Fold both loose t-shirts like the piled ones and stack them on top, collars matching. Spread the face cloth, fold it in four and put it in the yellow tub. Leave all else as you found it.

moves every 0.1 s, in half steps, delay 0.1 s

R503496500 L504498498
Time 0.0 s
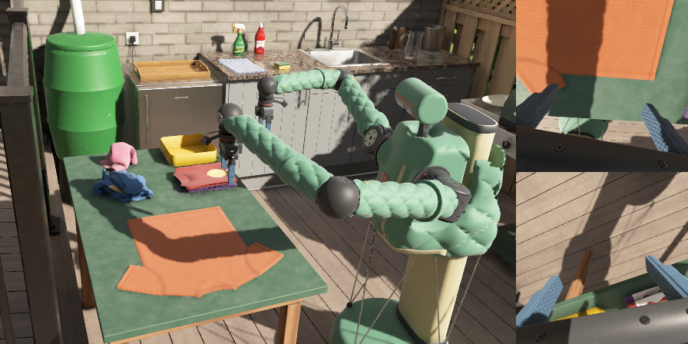C525 R523718817500600500524500403110e621672897 L489701671500600500476500597110e570665575

R503492500 L501494498
R504484498e487502500 L501484498e493492509
R504470498e487486500 L501470498e493478509
R506456499e487476500 L504456498e493466509
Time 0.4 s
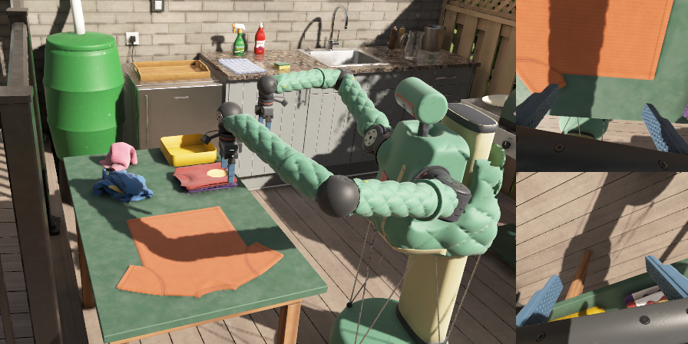C525 R523716817500600500524500403110e620672897 L489700671500600500476500597110e570664575

R504446501e484478500 L504446498e493462509
R503450500e484478500 L504450498e493464509
R503458500e484478500 L503458500e491468508
R503458500e484474500 L501458498e491464508
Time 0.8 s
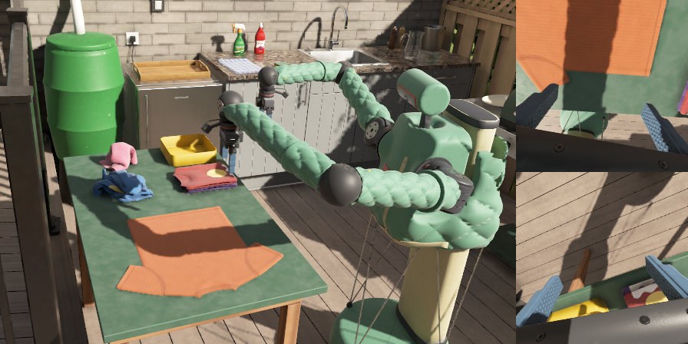C525 R524706817500600500524500403110e620664897 L489690671500600500476500597110e571655575

R503450500e484470500 L501450498e493458509
R504450498e486468499 L504450498e493458509
R506456499e484474500 L504456498e493466509
R503456500e484474500 L502456497e491464508
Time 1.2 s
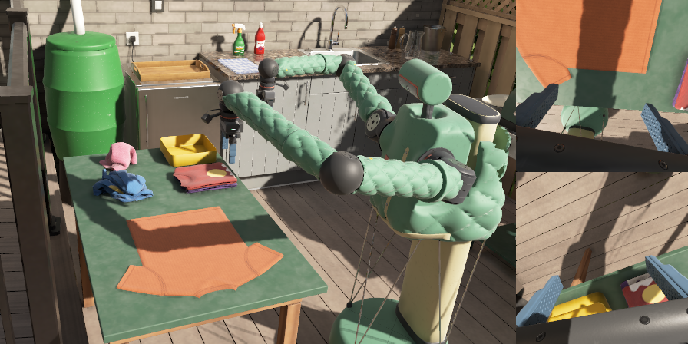C525 R524698817500600500524500403110e620655897 L489681671500600500476500597110e570646575

R503452500e484470500 L501452498e491460508
R504448498e484468500 L503450500e493458509
R506452499e487470500 L504454498e493462509
R503456500e484474500 L504456498e493464509
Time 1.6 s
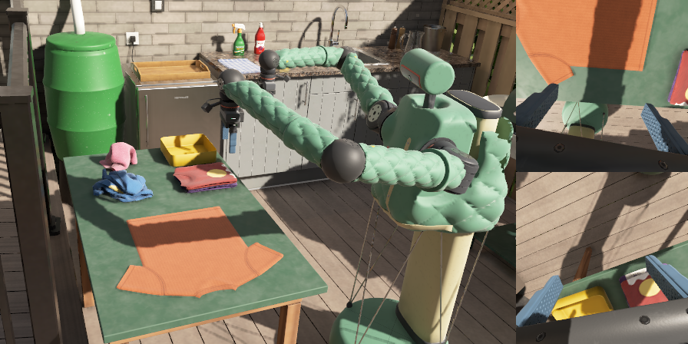C525 R523688817500600500524500403110e620645897 L489672671500600500476500597110e570637575

R503458500e484474500 L504458498e491466508
R504464498e486472502 L503464500e491466508
R506476499e487482500 L501476498e491478508
Re484504500
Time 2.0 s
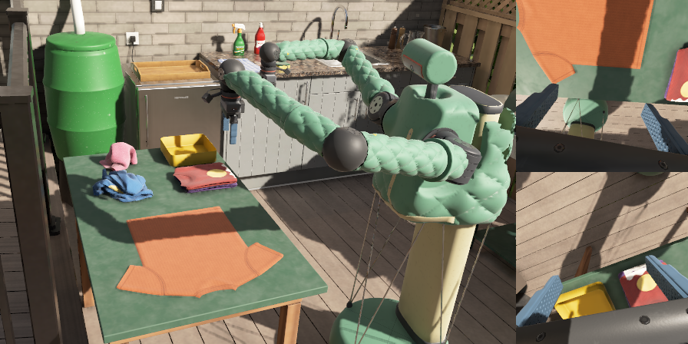C525 R523681817500600500524500403110e621636897 L489664671500600500476500597110e570629575

R503496500
hold
hold
hold
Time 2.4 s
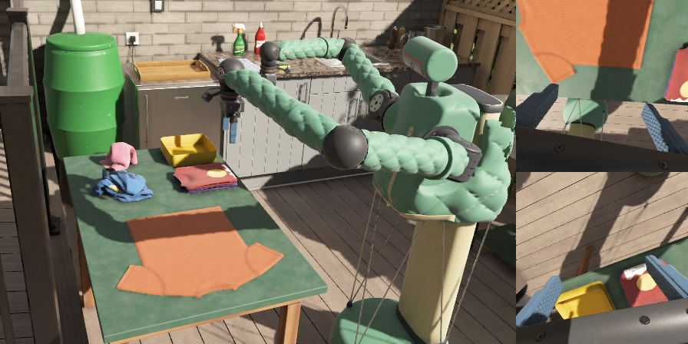C525 R523681817500600500524500403110e621635897 L489664671500600500476500597110e570627575

B501499500
B504497502
B510494506
B516490509
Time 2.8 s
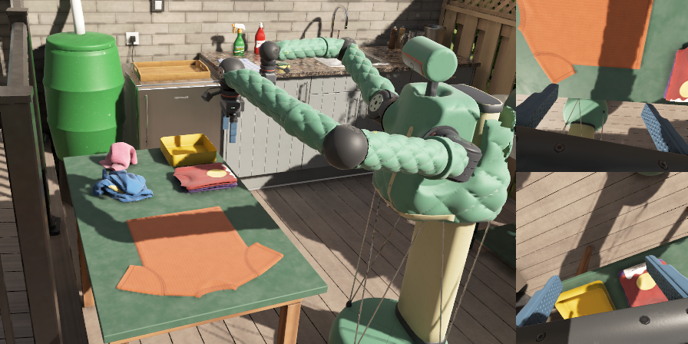C525 R522680816500600500524500403110e620635897 L488664670500600500476500597110e570627575

B522485512
B527482515
B531480518
B535477519
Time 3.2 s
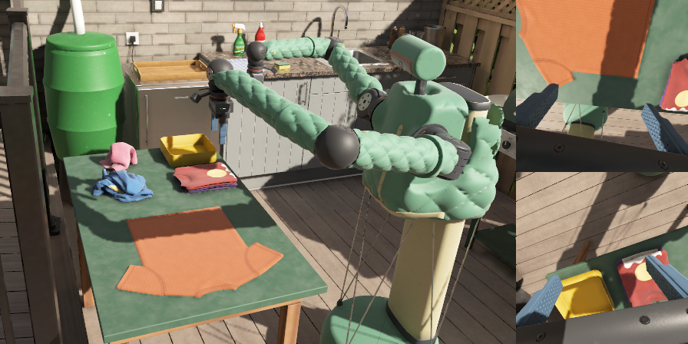C525 R507681814501600500528500404110e603636899 L478664667500600500472500596110e565628575

B537476520
B539475521
B539475522
B538476521
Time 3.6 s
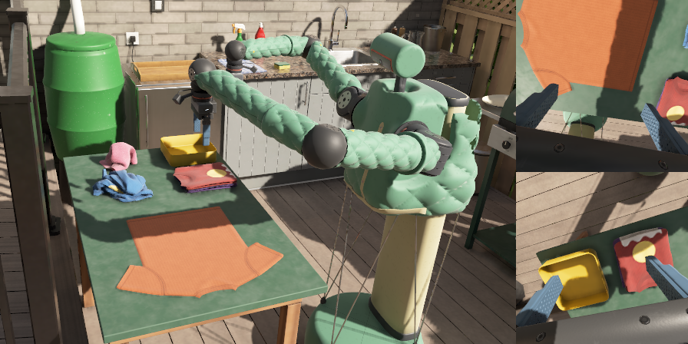C525 R484680810500600500533500406110e576635899 L464664661500600500466500594110e556627574

B535478520
B533479518
B528481515
L503498500 B524484513
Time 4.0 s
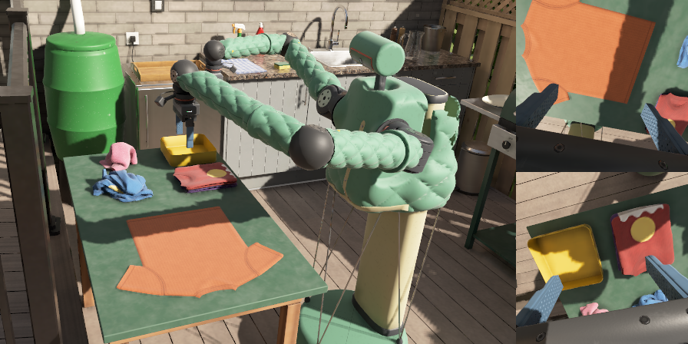C525 R464680804500600500539500408110e551634899 L452664655500600500461500592110e548627572

B518488510
B512492507
hold
hold
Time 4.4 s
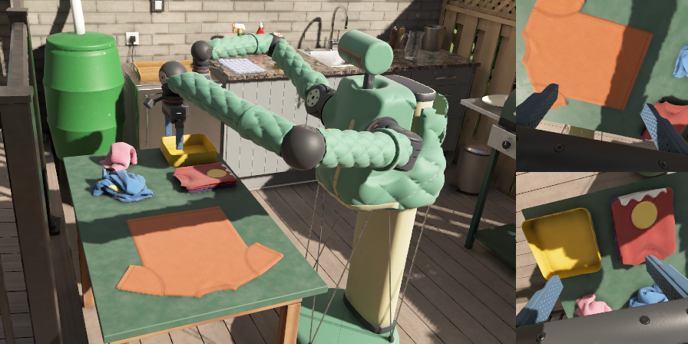C525 R453681801501600500541500409110e535635898 L445664651501600500459500591110e544627572

hold
hold
hold
hold
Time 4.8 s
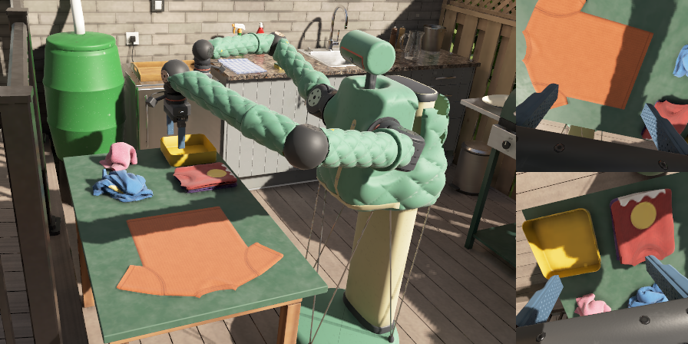C525 R454680801500600500541500409110e535634898 L447664651500600500459500591110e544627572

hold
hold
hold
hold
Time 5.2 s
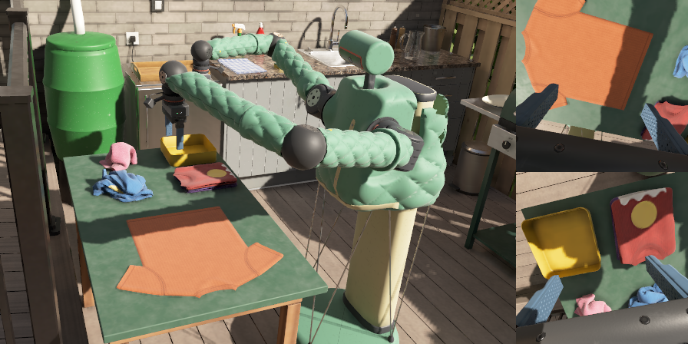C525 R453680801500600500541500409110e535635898 L446664651500600500459500591110e543627572

hold
L529504490500490500496
L556512478500480500489
L584518467500472500500
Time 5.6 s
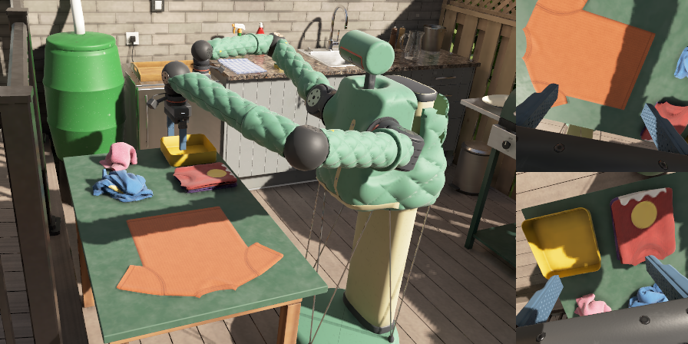C525 R453681801500600500541500409110e535635898 L449665650500600500455501589110e545627571

L600524464500466500490
L604532462500462500500
L600538464500462500493e565514447
L596544469501460498500e564516451
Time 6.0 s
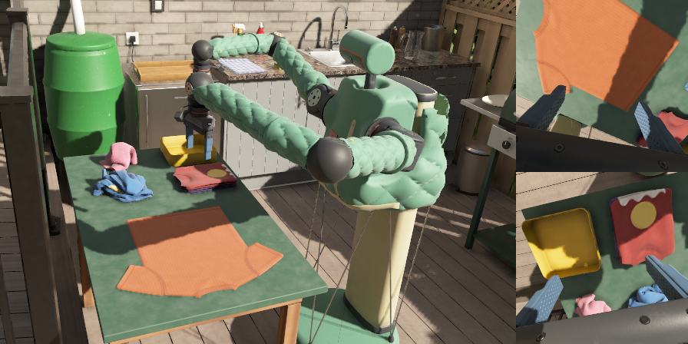C525 R454680801500600500541500409110e535635898 L469671643500600499435500576085e558630558

L592546471501462498494e562522454
L588552473501462498500e559526458
L585554473500462500493e559526460
L587558474500462500500e559526465
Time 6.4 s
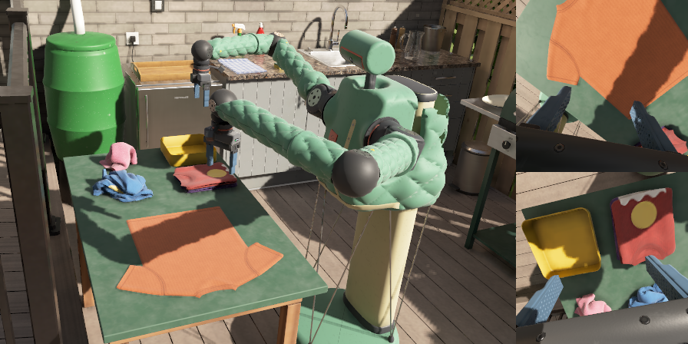C525 R453680801500600500541500409110e535635898 L487681638500600500417500555072e573633548

L584562475500462500493
L579564478501462498500
L573568481501462498493
L571568485500462500500
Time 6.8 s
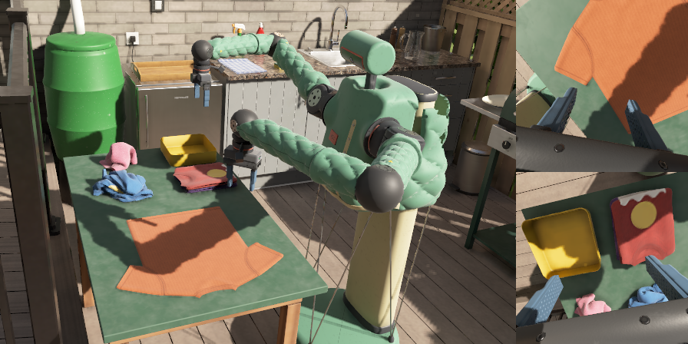C525 R454680801500600500541500409110e535635898 L503695633500600500405500531058e587639541

L571572485500460500493e549530477
L567572487500462500500
L564574490500462500494
L562576493500462500500
